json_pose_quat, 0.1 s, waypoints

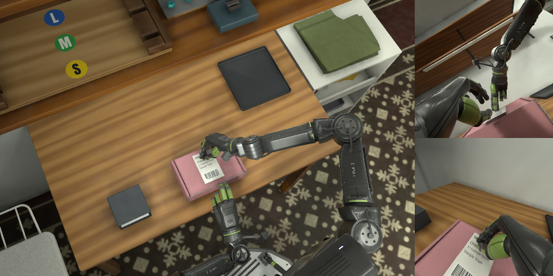R 566 -103 92, 6 49 -87, 99 -10 1, 0, tips 16 41 124, 24 50 126, 6 48 123, -10 41 61, -22 40 55. L 427 -66 119, 81 -42 -41, -40 11 -91, 18, tips 16 -30 125, 23 -63 125, 6 -63 125, -10 -40 66, -21 -39 60. Base. Camera 241 292 1526, 24 -29 -93, -66 -75 6
{"right": {"position": [0.566, -0.103, 0.092], "rotation": [0.169, -0.717, -0.648, -0.194], "gripper": 0.000, "thumb": [0.016, 0.041, 0.124], "index": [0.024, 0.050, 0.126], "middle": [0.006, 0.048, 0.123], "ring": [-0.010, 0.041, 0.061], "little": [-0.022, 0.040, 0.055]}, "left": {"position": [0.427, -0.066, 0.119], "rotation": [0.263, -0.465, 0.698, -0.477], "gripper": 0.018, "thumb": [0.016, -0.030, 0.125], "index": [0.023, -0.063, 0.125], "middle": [0.006, -0.063, 0.125], "ring": [-0.010, -0.040, 0.066], "little": [-0.021, -0.039, 0.060]}, "base": [0.000, 0.000, 0.000]}

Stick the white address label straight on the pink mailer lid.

{"right": {"position": [0.564, -0.104, 0.085], "rotation": [0.170, -0.719, -0.646, -0.190], "thumb": [0.015, 0.045, 0.123], "index": [0.023, 0.048, 0.125], "middle": [0.006, 0.049, 0.124], "little": [-0.021, 0.040, 0.055]}, "left": {"position": [0.425, -0.065, 0.119], "thumb": [0.015, -0.030, 0.125], "index": [0.023, -0.064, 0.125], "middle": [0.006, -0.063, 0.126], "ring": [-0.010, -0.041, 0.065], "little": [-0.021, -0.039, 0.058]}, "base": [0.000, 0.001, -0.001]}
